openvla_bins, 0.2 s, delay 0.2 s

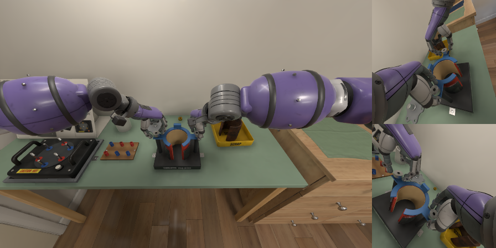R 43 36 486, 1 75 67, -32 -63 71, 31, tips 15 24 124, 24 69 125, 6 70 125, -10 40 66. L -118 36 486, -1 75 67, -80 40 -45, 30, tips 14 -24 124, 24 -69 125, 6 -69 125, -10 -40 66. Base. Head 0 42. Camera 1304, 0 -74 -67

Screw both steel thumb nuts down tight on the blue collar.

128 128 127 128 83 85 82 128 128 128 128 128 128 128 128 128 128 128 128 128 127 128 129 83 88 80 128 128 128 128 128 128 128 128 128 128 128 128 128 128 128 128 128
